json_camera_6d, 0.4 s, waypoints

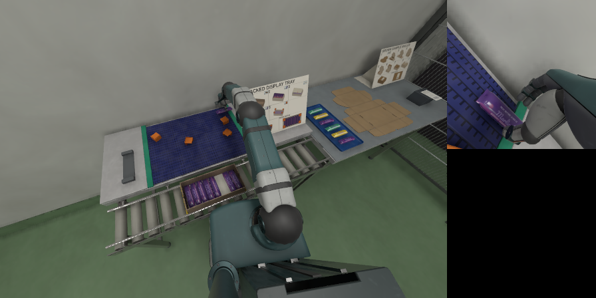R 3 -300 1043, 15 50 85, -39 -76 52, 50, tips 15 14 124, 21 79 125, 4 80 125. Base. Head -7 56. Camera 1607, 0 -56 -83
{"arm": {"position": [0.003, -0.300, 1.043], "rotation": [-0.909, 0.407, -0.084, -0.389, -0.761, 0.518], "gripper": 0.050, "thumb": [0.015, 0.014, 0.124], "index": [0.021, 0.079, 0.125], "middle": [0.004, 0.080, 0.125]}, "base": [0.000, 0.000, 0.000], "head": [-0.121, 0.976]}

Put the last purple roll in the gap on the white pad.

{"arm": {"position": [0.002, -0.289, 1.062], "rotation": [-0.909, 0.408, -0.084, -0.390, -0.762, 0.518], "gripper": 0.039, "thumb": [0.015, 0.020, 0.124], "index": [0.021, 0.074, 0.125], "middle": [0.004, 0.073, 0.125]}, "base": [0.000, 0.000, 0.000], "head": [-0.121, 0.976]}
